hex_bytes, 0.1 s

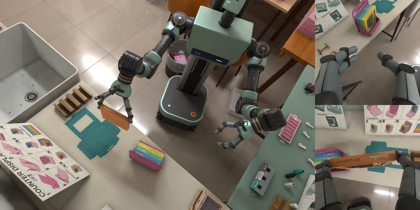R -96 796 360, -30 74 -60, -87 5 50, 126, tips 0 -89 137, 12 62 148, -12 102 130. L 384 820 268, -74 64 -18, -6 20 98, 43, tips 0 31 145, 12 -30 146, -12 -30 147. Base. Camera 1039, 11 89 45, 99 -12 0

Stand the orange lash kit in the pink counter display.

7E36DC80C8008008000008008008008008008008008008007FC7FE7FD800800800A71800800800800800800800800800800800800
